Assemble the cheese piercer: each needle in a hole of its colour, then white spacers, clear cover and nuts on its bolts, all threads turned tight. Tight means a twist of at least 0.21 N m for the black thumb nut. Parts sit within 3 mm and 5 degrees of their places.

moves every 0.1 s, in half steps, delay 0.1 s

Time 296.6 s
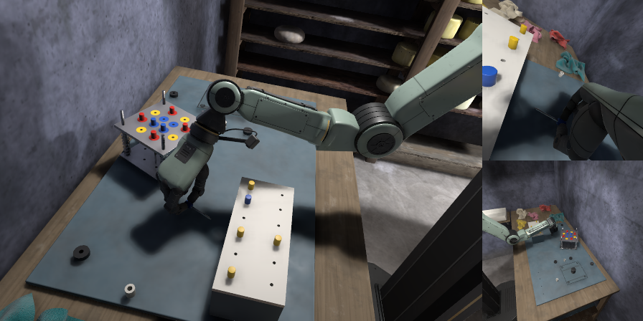C541 R485645372500600500434500425000t522541629i525567631m508553578r487550570e586596394

R500524500
R500522500
R502516499
hold
hold
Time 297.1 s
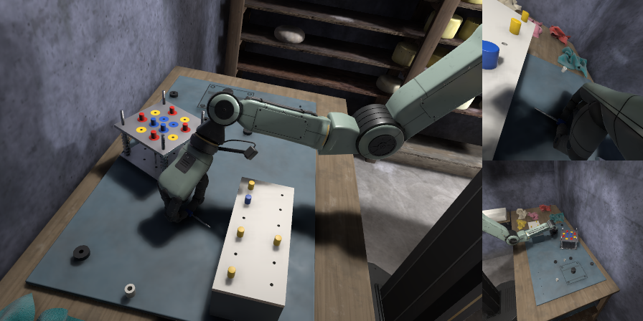C541 R485651372500600500433500426000t522541629i525567631m508554578r487551570e587597394

hold
hold
Rt500503499i500497499
Rt500501500i500499500
Rt500499500i500501500
hold
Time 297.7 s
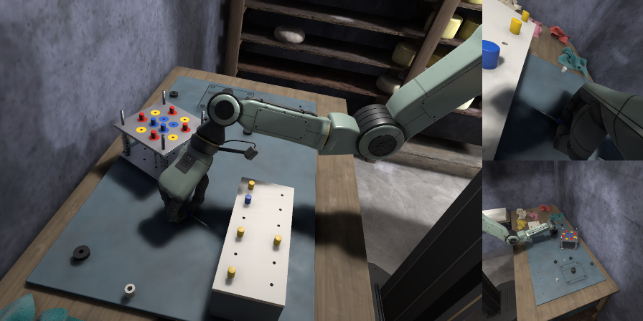C541 R485651372500600500433500426001t522541629i524568632m508554578r487551570e587597394

Ri500501499
Rt500499500
Rt500496500i500503500
Rt500493500i499508500m500499503r500499503
Rt500495500m500499506r500499506
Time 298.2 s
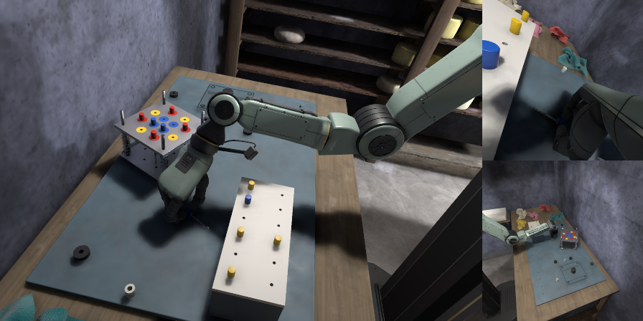C541 R485651372500600500433500426006t522537629i524571631m508554578r487551570e587597394

Rt500499500m500500507r500499507
Rm500500507r500499506
Rm500500505r500499504
Rt500501500m500500503
Rm500500502
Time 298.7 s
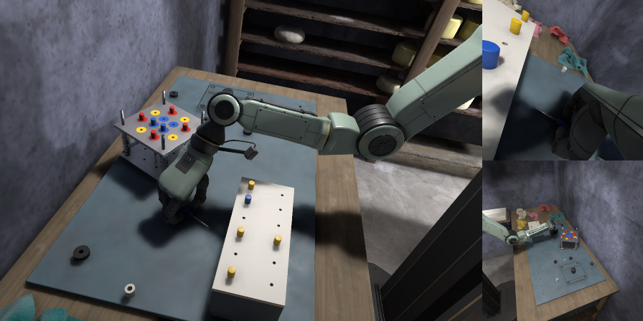C541 R485651372500600500433500426011t522535629i524577631m508553588r487548579e587597394

Rr500500501
hold
R500496500
R500484500
R500472500
R500460500
R500452500
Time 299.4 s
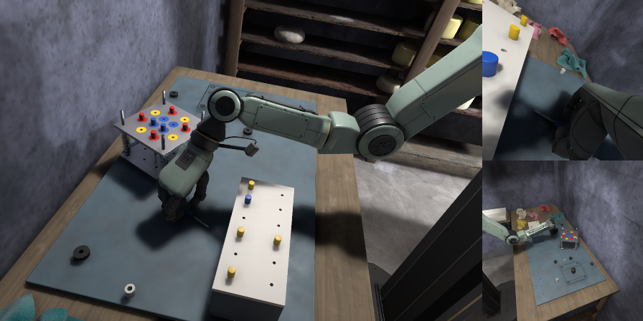C541 R485647372500600500433500426010t522536629i524577631m508553589r487548580e587597394

R500454500
R500466500
R500482500
hold
hold
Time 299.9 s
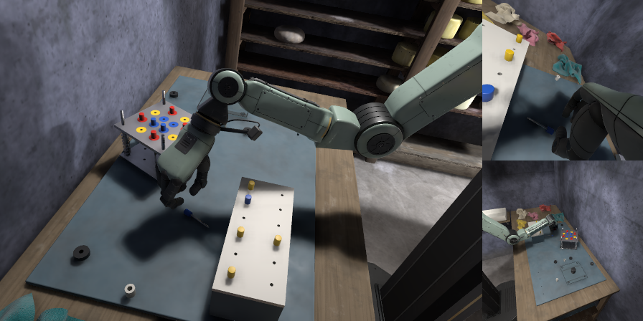C541 R485637372500600500433500426010t522536629i524577631m508553589r487548580e586596394

hold
R498514501500496500500t500499500i500501500
R498530501500492500500
R500540500500490500500
R500542500500490500500
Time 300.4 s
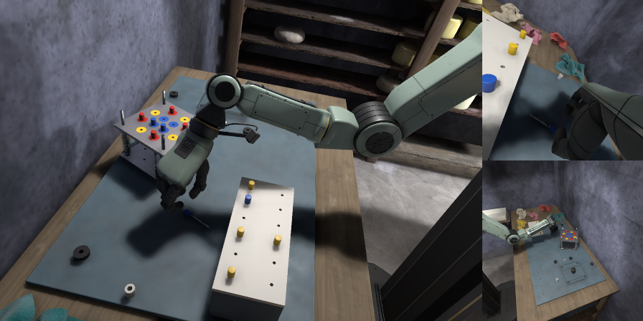C541 R485642372500600500436500423011t522535629i524578631m508553589r487548580e585596394

R500536500500494500500
R500530500
R500524500
R500518500
R500508500
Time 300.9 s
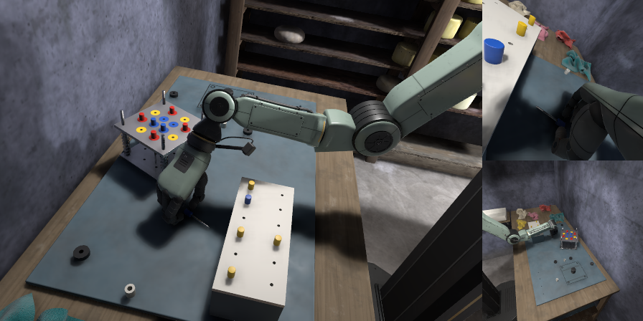C541 R485651372500600500439501420011t522535629i524578631m508553589r487548580e585595395

hold
hold
Rt500504500i500496500
Rt500505500i500495500
Ri500495500
Ri501495500
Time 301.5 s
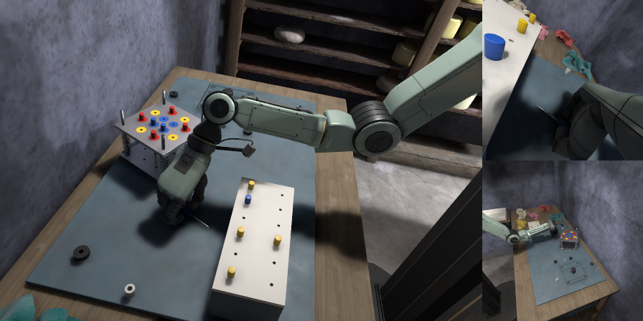C541 R485651372500600500439500421007t522538629i524575631m508553589r487548580e585595395

Ri501495500
Rt500501500i501495500
Rt500503500i500495500
Rt500500499i500499499
Rt500502498i500498498m500500499r500500499
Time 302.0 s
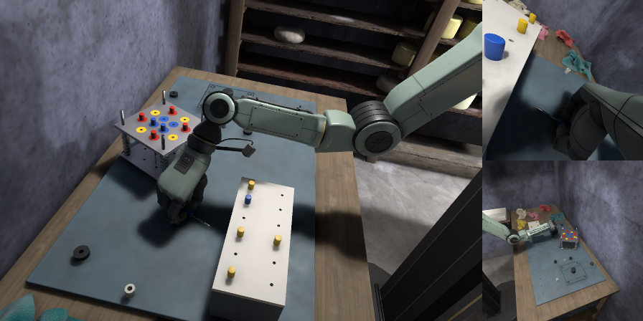C541 R485651372500600500439500421001t522540629i525568631m508553589r487548580e585595395

Rt501503498i501497498m500500496r500500496
R500496500
R500486500t501504499i501496499m500500496r500500496
R500480500m500500496r500500497
R500478500m500500496r500500497
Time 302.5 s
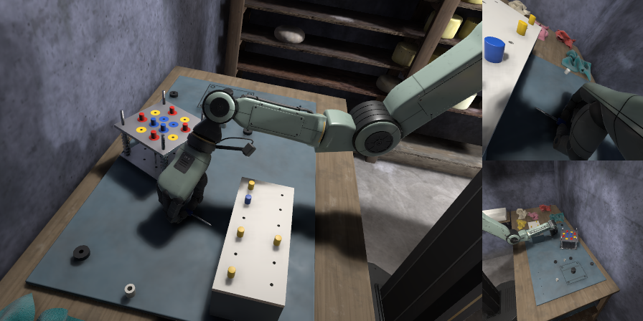C541 R485650372500600500439500421000t522541628i525568631m508553585r487548576e585595395

R500474500m500500496r500500497
R500468500
R498470501500504500500i500496498m500500497r500501497
R500478500499510498500
R502500499499510498500
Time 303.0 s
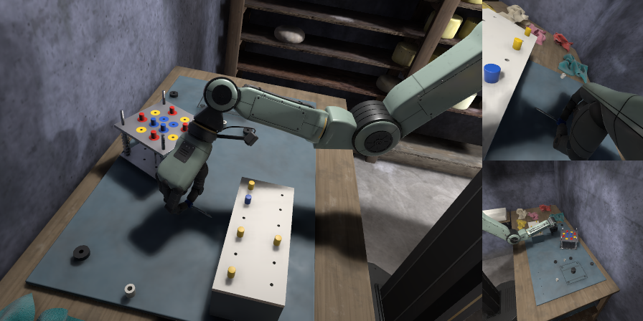C541 R485642372500600500438500421000t522541629i525567631m508553580r487549571e585595395

R500524500500508500500m500501499r499502499
R500536500
R500530500500502500500
R502524499
R502520499
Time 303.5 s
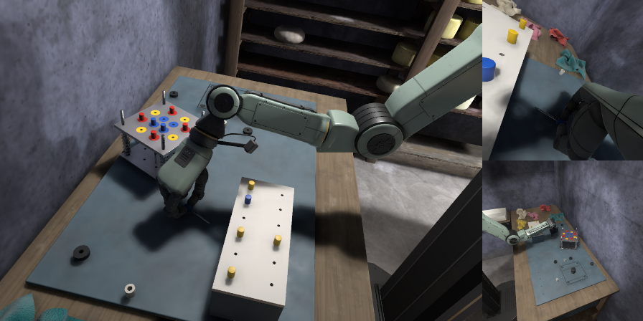C541 R485647372501600500433500425001t522541629i525567631m508554578r486551569e586596394

R501516502
hold
R500500500
hold
hold
Rt500502499i500498499
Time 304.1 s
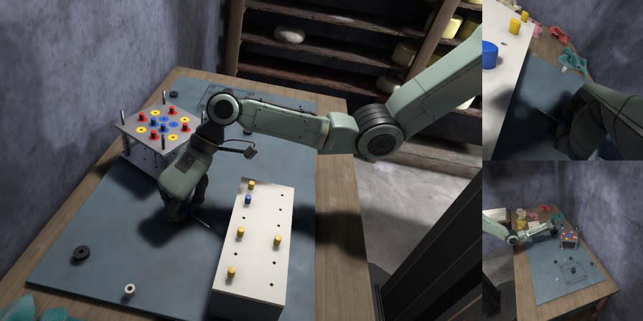C541 R485651372501600500433500426001t522541629i525567631m508554578r486551569e587597394

Rt499500500i500499500
Rt500499500i500501500
hold
Rt501499500i500501500
Rt501498500i500502500
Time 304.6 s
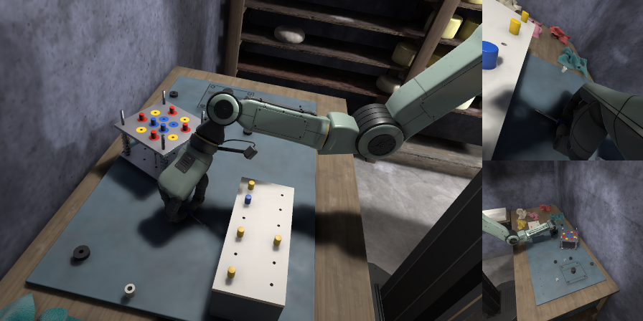C541 R485651372501600500433500426002t522540629i524569631m508554578r486551569e587597394

Rt500495500i499505500m500500501
Rt500495500i499508499m500499506r500498505
Rm500499508r500499506
Rt499500500m500499508r500499507
Rt500501500m500500505r501499506
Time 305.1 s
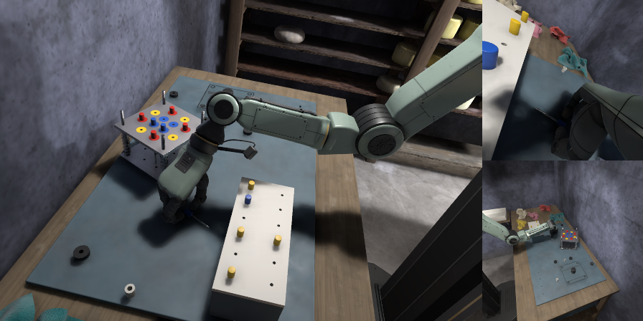C541 R485651372501600500433500426011t522534629i523577630m508553585r486550574e587597394

Rt500501500m500500503
Rm500500502
hold
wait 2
R500492500r500500501
R500478500
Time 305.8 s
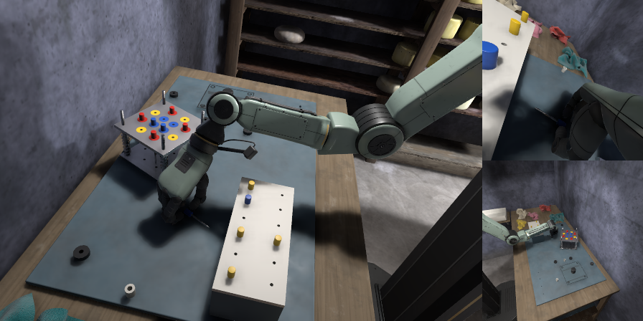C541 R485650372501600500433500426010t522535629i523577630m508552589r487549579e587597394

R500464500
R500454500
R500454500500500500500
R500460500
R500472500
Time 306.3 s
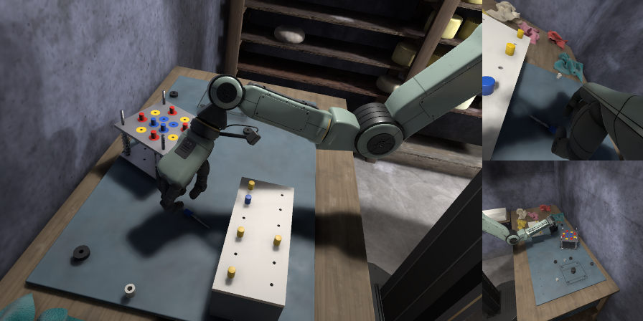C541 R485640372500600500433500426010t522535629i523577630m508552589r487549580e586596394

hold
hold
hold
hold
R500514500500496500500t500499500i500501500
R500530500500494500500
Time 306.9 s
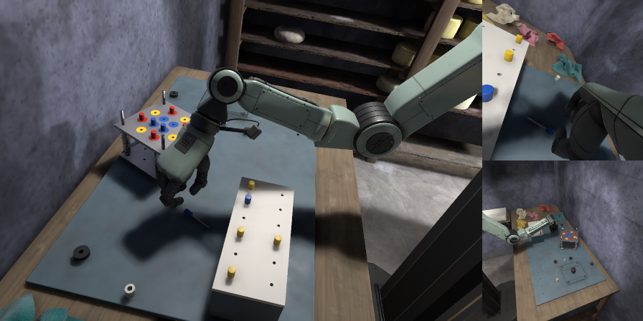C541 R485637372500600500433500426010t522535629i523577630m508552589r487549580e586596394

R501540502500494500500
R501542502500492500500
R500538500
R498530501
R500524500
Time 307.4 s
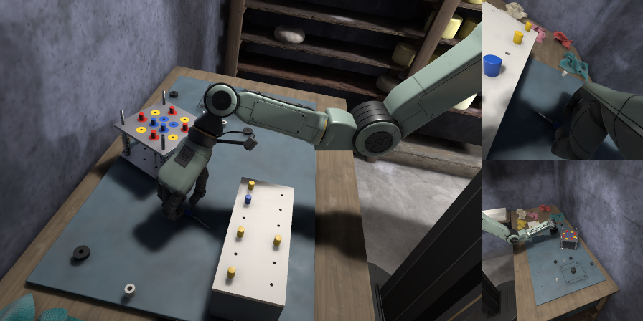C541 R485647372501600500438501422011t522535629i523578630m508552589r487549580e585595395

R500516500
R500508500
hold
hold
Rt500502500i500498500
Rt500505500i500495500
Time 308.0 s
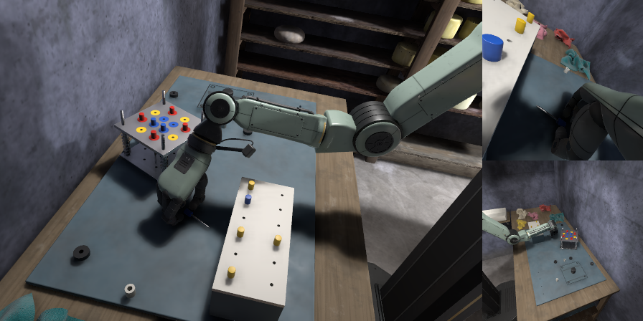C541 R485651372500600500438500422011t522535629i523578630m508552589r487549580e585596395

hold
Ri501495500
Ri501495500
Rt500501500i501495500
Rt500502500i500495500
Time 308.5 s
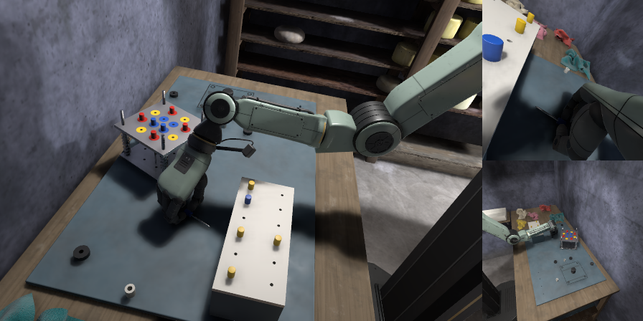C541 R485651372500600500438500422002t522540629i525570631m508552589r487549580e585596395

Rt500503500i500495500
Rt500500499i500499499
Rt500502498i500498498m500500498r500500498
R501500502t501503498m500500496r500500496
R500492500t501504499i501497499
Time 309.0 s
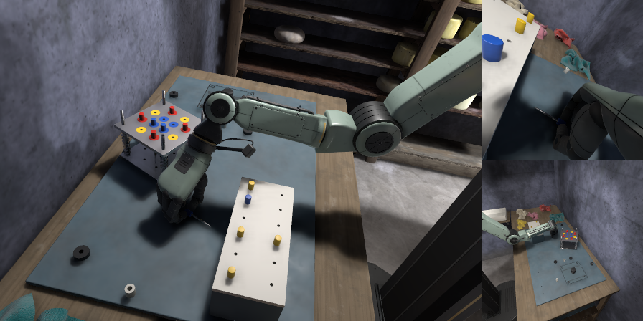C541 R485651372501600500438500422001t522540628i525568630m508552588r487549579e585596395

R500482500m500500496r500500496
R500478500i501496499m500500496r500500497
R500478500t500504499m500500496r500500497
R500472500m500500496r500500497
R500468500500502500500m500500497r500501497
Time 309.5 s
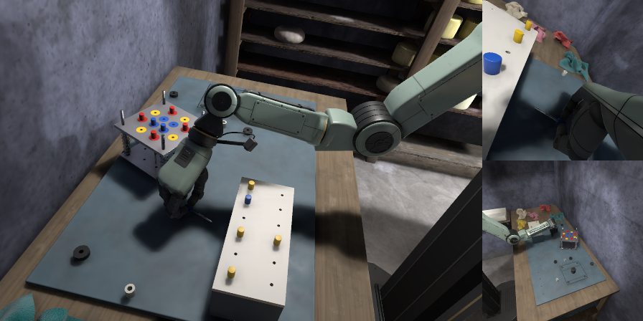C541 R485646372500600500438500422000t522541629i525567631m508552581r487549573e585596395

R500474500500506500500
R502486499500508500500i500496498m500501498r499501498
R499510498500506500500
R499534498500504500500
R502536499
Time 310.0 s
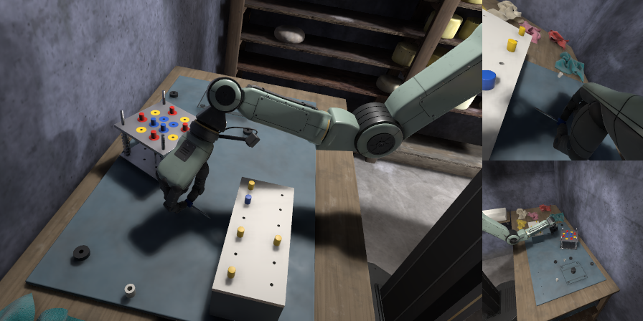C541 R485644372500600500434500425000t522541629i525567631m508553578r486550570e586596394

R500526500
R500520500
R500518500
R502512499
hold
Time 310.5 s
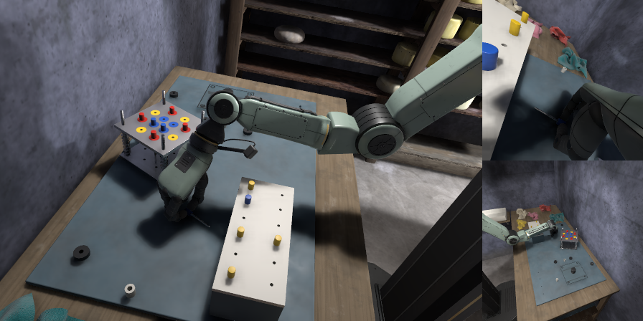C541 R485651372500600500434500425000t522541629i525567631m508553578r486550570e587597394

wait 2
Rt500502499i500498499
Rt500501500i500499500
Rt500499500i500501500
Rt500499500
Rt500499500i500501500
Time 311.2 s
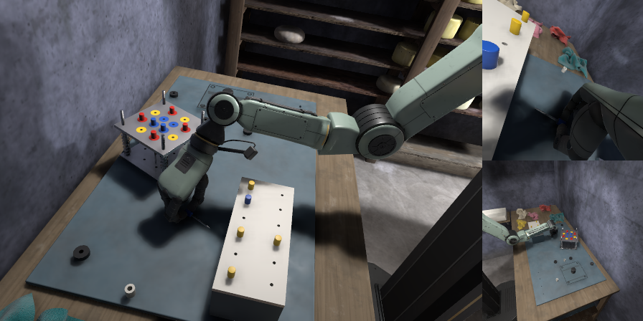C541 R485651372500600500434500425001t522541629i524568631m508553578r486550570e587597394

Rt500498500i500501500
Rt500495499i499505499m500500501r500500501
Rt500494500i499508499m500499506r500499505
Rt500497500m500500507r500499507
Rm500500507r501499506
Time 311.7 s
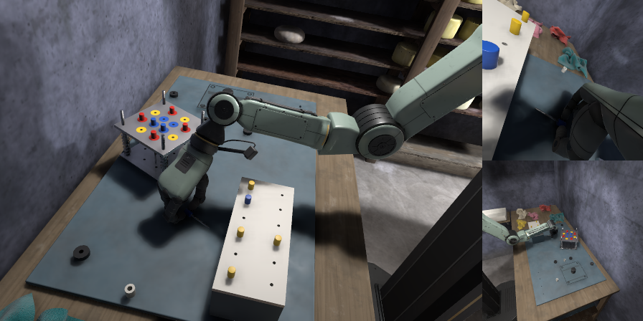C541 R485651372500600500434500425009t522536628i524574630m508553580r486550571e587597394

Rm500500506r501499505
Rt500501500
Rr500500502
Rm500500501
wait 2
R500492500
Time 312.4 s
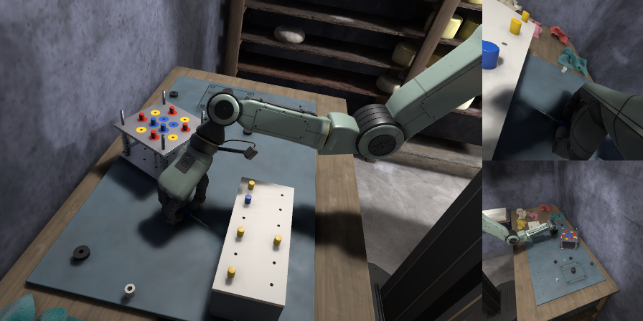C541 R485651372500600500434500425010t522536629i523577630m508553589r487548580e587597394

R500478500
R500464500
R501454502
R500454500
R500460500
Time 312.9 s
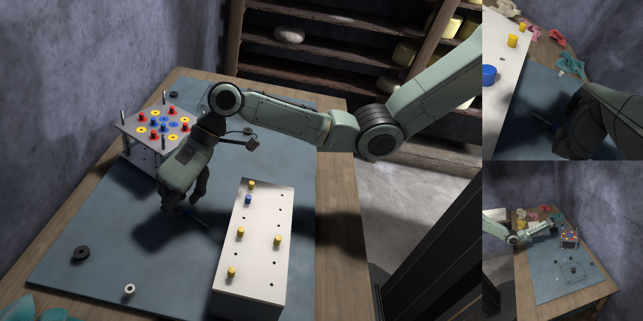C541 R485643372500600500433500425010t522536629i523577630m508553589r487548580e587597394

R500472500
hold
hold
R500500500
hold
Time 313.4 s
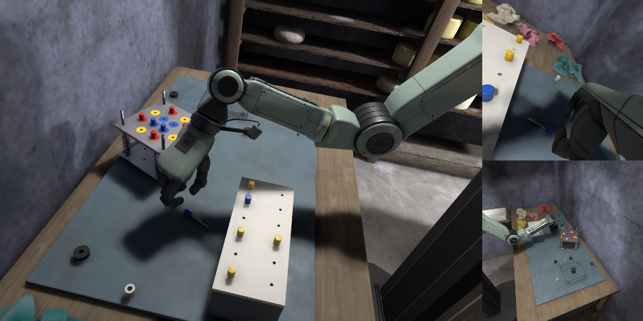C541 R485637372500600500433500425010t522536629i523577630m508553589r487548580e586596394

R500508500t501499500i500501500
R500522500500496500500
R500534500500492500500t500499500
R500540500500490500500
R500540500
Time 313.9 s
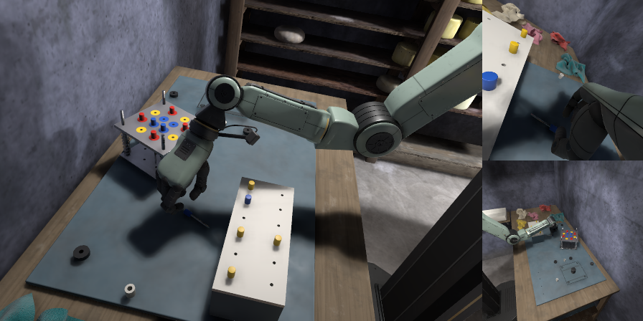C541 R485643372500600500437500423011t522535629i523578630m508553589r487548580e585596394

R501536502500498500500
R501528502
R500520500
R500512500
R500504500
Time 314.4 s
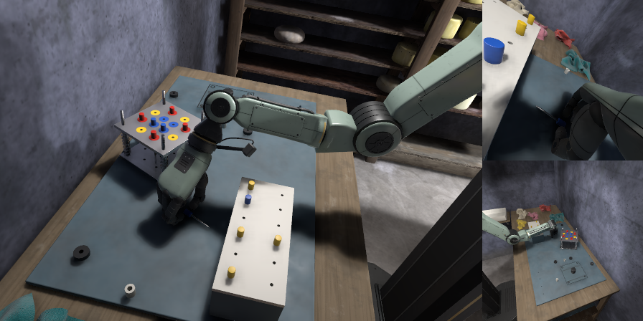C541 R485651372500600500438500421011t522535629i523578630m508553589r487548580e585596395

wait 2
Rt500503500i500497500
Rt500505500i500495500
hold
Ri501495500
Ri501495500
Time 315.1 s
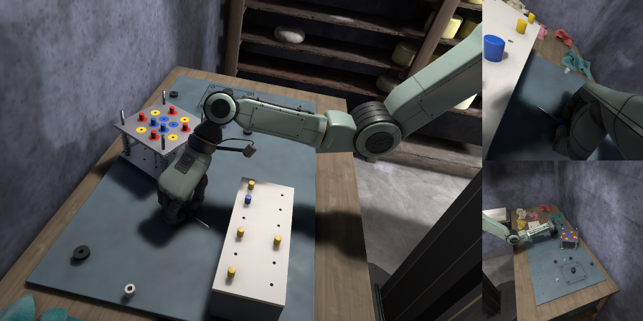C541 R485651372500600500438500421005t522539629i524574631m508553589r487548580e585596395

Rt500501500i501495500
Rt500502500i500495500
Rt500504500i500495500
Rt500501499i500499499
Rt501502498i501498498m500500498r500500498
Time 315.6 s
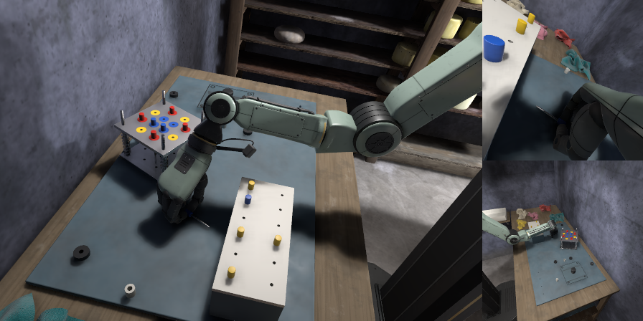C541 R485651372500600500438500421000t522541629i524568631m508553589r487548580e585596395

R500496500t501503498m500500496r500500496
R500488500t501504498i501496498
R500480500t500504499m500500496r500500496
R500478500m500500496r500500497
R500474500m500500496r500500497
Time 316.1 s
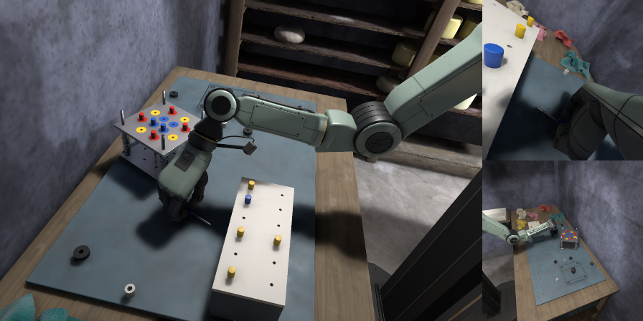C541 R485649372500600500438500421000t522541628i525567630m508553585r487549575e585596395

R500468500m500500496r500501497
R500470500500504500500
R500478500500508500500m500501497r500501498
R500500500500508500500
R500526500499506498500r500501498
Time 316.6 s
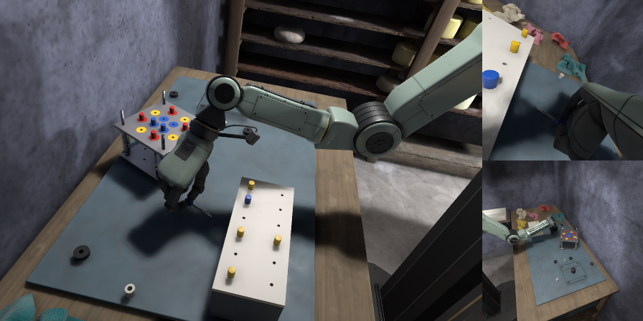C541 R485641372500600500436500423000t522541628i525567630m508553579r487550571e586596394

R500536500499504498500
R500530500
R500522500
R502520499
R502516499
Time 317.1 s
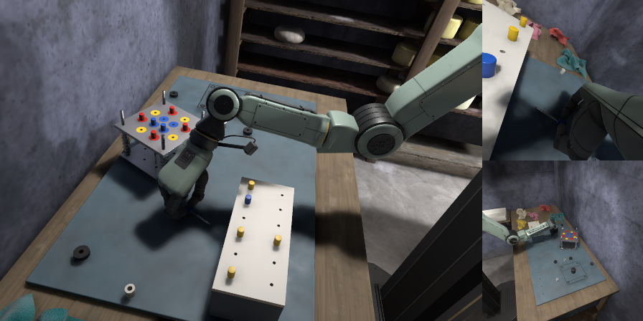C541 R485648372501600500433500425000t522541628i525567630m508554578r487551569e587596394

hold
hold
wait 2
Rt500502499i500498499
Rt500501500i500499500
Rt500499500i500501500
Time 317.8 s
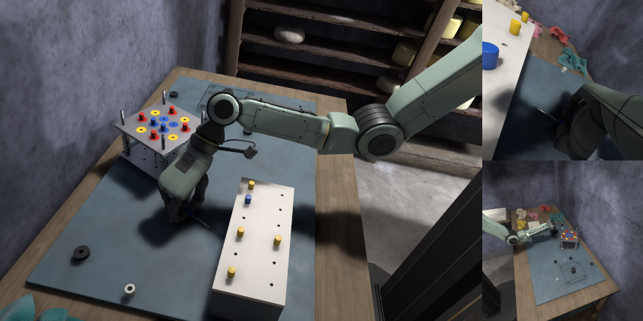C541 R485650372501600500433500425000t522541628i525568631m508554578r487551569e587597394

Rt500499500
Rt500499500i500501500
Rt500498500i500502500
Rt500495500i499505500m500500501r500500501
Rt500495500i499508500m500499506r500499505
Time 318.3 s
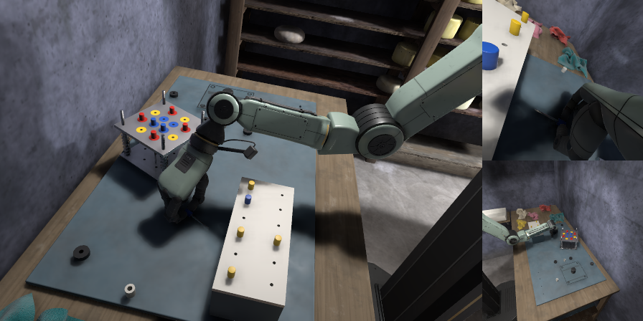C541 R485650372501600500433500425003t522540629i525569631m508554578r487551569e587597394

Rt500497500m500499508r500498507
Rm500499508r500499507
Rm500500505r500499505
Rm500500503r500500503
Rr500500502
